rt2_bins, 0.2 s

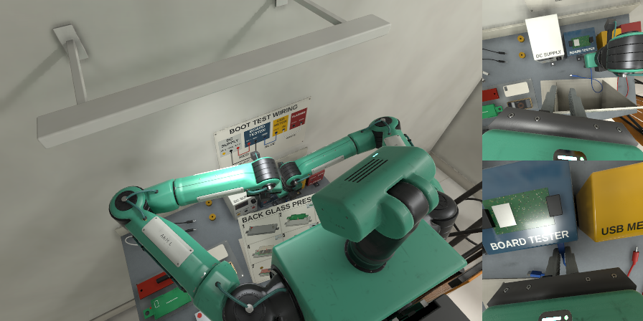R 486 -124 43, 7 -1 -100, 2 -100 1, 11. L 419 32 282, 25 -9 -96, -35 -94 0, 26. Base. Camera -43 288 1108, 59 -24 -77, -43 -90 -5

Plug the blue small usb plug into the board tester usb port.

0 128 127 128 128 128 128 255 128 128 128 128 128 128 196 128 128 128
